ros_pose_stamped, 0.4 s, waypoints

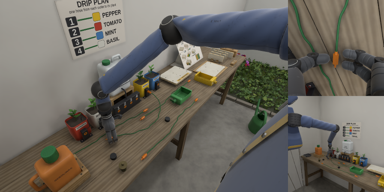R 774 54 769, 0 0 -100, -95 30 0, 28, tips 0 -26 159, 15 24 160, -15 25 160. Base. Camera 165 292 1566, 61 -51 -61, -65 -76 -2
pose: {position: {x: 0.7744, y: 0.0538, z: 0.7692}, orientation: {x: 0.590, y: -0.808, z: 0.000, w: 0.001}}
gripper: {position: 0.0280}
thumb: {thumb_x: 0.0000, thumb_y: -0.0260, thumb_z: 0.1586}
index: {index_x: 0.0152, index_y: 0.0242, index_z: 0.1599}
middle: {middle_x: -0.0152, middle_y: 0.0248, middle_z: 0.1598}
base: {forward: 0.0000, left: 0.0000, turn_left: 0.000}

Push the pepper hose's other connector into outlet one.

pose: {position: {x: 0.7740, y: 0.0535, z: 0.7514}, orientation: {x: 0.587, y: -0.810, z: -0.001, w: -0.002}}
gripper: {position: 0.0281}
thumb: {thumb_x: 0.0000, thumb_y: -0.0264, thumb_z: 0.1586}
index: {index_x: 0.0152, index_y: 0.0243, index_z: 0.1598}
middle: {middle_x: -0.0152, middle_y: 0.0242, middle_z: 0.1596}
